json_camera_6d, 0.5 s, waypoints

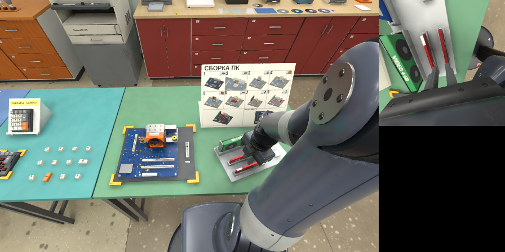R 228 126 658, -3 58 82, 41 75 -52, 20. Base. Head 0 52. Camera 688, 0 -62 -79
{"arm": {"position": [0.228, 0.126, 0.658], "rotation": [0.910, -0.324, 0.259, 0.414, 0.750, -0.516], "gripper": 0.020}, "base": [0.000, 0.000, 0.000], "head": [-0.002, 0.907]}

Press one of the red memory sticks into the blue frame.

{"arm": {"position": [0.251, 0.142, 0.670], "rotation": [0.935, -0.278, 0.220, 0.354, 0.736, -0.577], "gripper": 0.020}, "base": [0.000, 0.000, 0.000], "head": [-0.003, 0.907]}
